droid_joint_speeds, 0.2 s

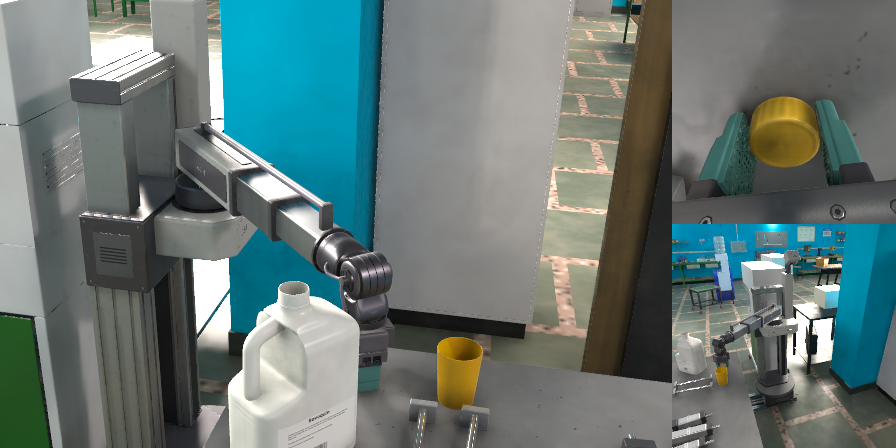R joints 48 139 139 0 -90 -75, 505 -503 16, 0 0 -100, -45 89 0, 46. Torso joints 609. Base. Camera 684 -1627 773, -18 90 -39, 98 21 2

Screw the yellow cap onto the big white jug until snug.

[0.00, 0.000, 0.000, 0.00, 0.00, 0.00, 0.61, 0.000, 0.000, 0.000, 0.00]
